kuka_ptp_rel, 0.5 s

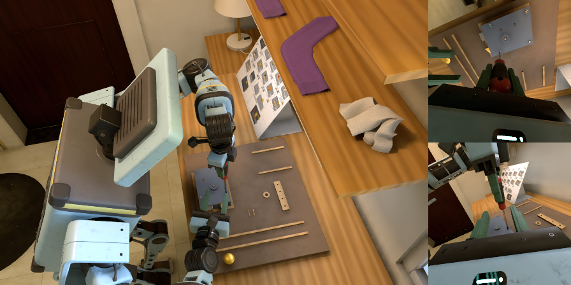R joints 93 71 -78 144 -143 2 -143, 388 -79 206, 33 94 -6, 94 -33 0, 46. L joints 131 16 -79 104 103 -101 -119, 423 14 213, 1 0 -100, 49 87 1, 33. Torso joints 359. Base. Camera 370 -632 1152, 3 63 -78, 99 -14 -7

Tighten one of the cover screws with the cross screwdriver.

R: PTP_REL {A1 0.04, A2 0.10, A3 0.13, A4 0.17, A5 0.03, A6 0.09, A7 0.06}
L: PTP_REL {A1 0.09, A2 -0.11, A3 1.19, A4 -0.43, A5 0.54, A6 -0.96, A7 -26.03}
L: GRIP(20.1)
